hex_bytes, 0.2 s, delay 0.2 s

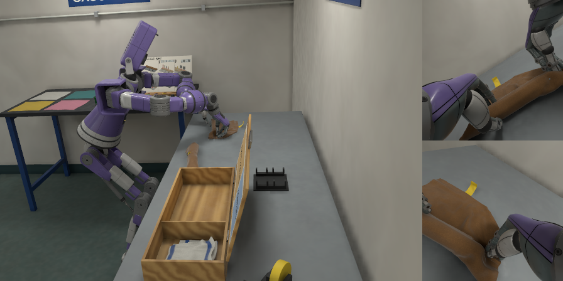R -5 749 1991, -30 94 14, 95 30 3, 0, tips 13 42 126, 22 49 125, 4 50 127, -12 47 122. L -29 738 2158, 36 93 -6, -93 36 0, 32, tips 15 -22 125, 21 -68 126, 3 -69 126, -13 -68 121. Base. Camera 1628, -2 37 93, 100 6 0

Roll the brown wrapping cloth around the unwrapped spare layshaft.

800800800800800800FFF8008008008008008008008008008008008007F97E98046EC7F980FD1A800800800800800800800800800800800800800800800
